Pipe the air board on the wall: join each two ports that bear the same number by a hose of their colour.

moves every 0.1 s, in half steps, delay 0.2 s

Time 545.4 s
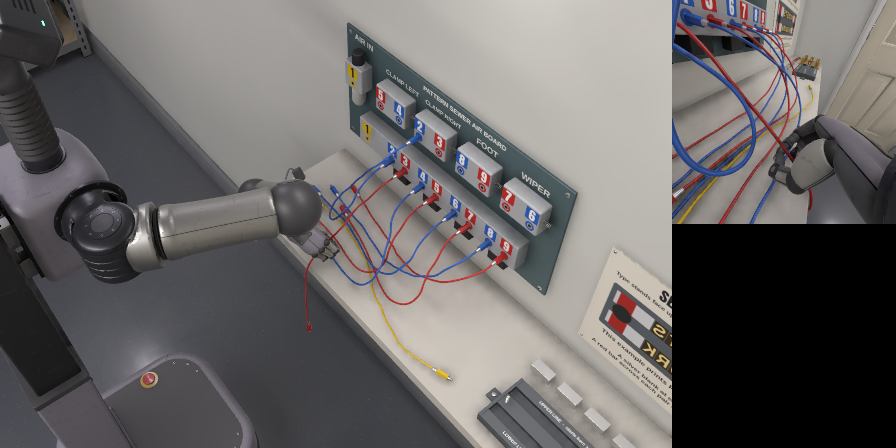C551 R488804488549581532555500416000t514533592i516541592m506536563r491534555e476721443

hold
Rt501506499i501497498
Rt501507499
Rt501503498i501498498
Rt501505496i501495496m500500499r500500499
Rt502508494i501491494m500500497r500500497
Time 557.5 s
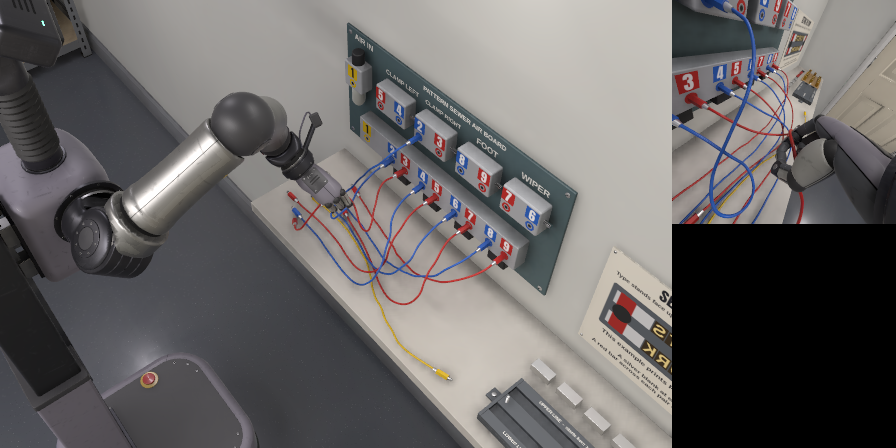C551 R495774490533590527562501421000t514535591i516542592m506538552r491537547e461680448

R542522450505480493500
R538520453505482495500
R530516462505486495500
R520510474504490497500
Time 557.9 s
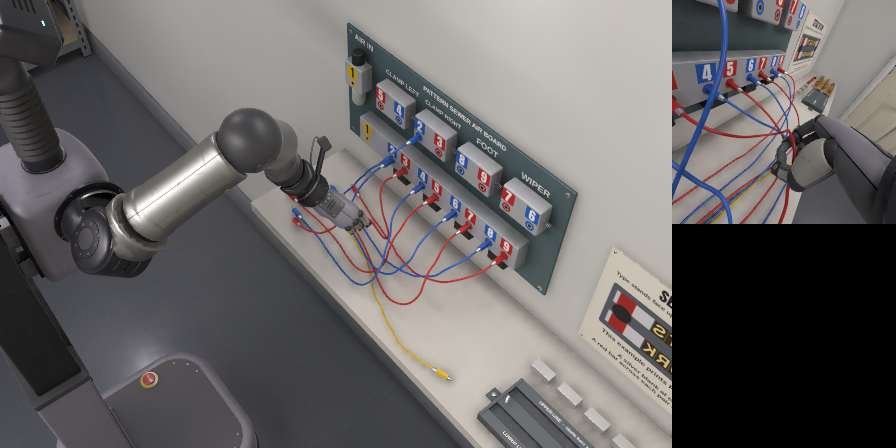C551 R503778481534588534571500429000t514535591i516542592m506538552r491537547e464681440

R510504486
hold
hold
hold
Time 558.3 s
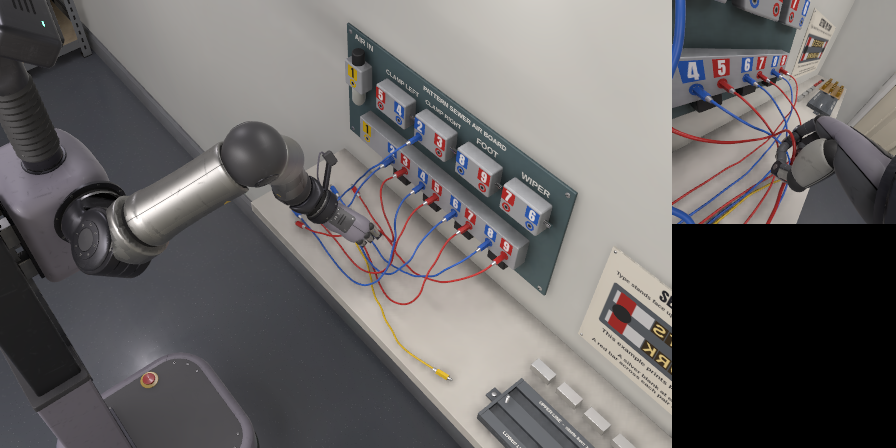C551 R506780477533587537575501433000t514535591i516542592m506538552r491537547e465682435

hold
R498504500
R498508500t501502498i500499497m500499502r500499502
R498512502t500489501i498514500m500499505r500498505
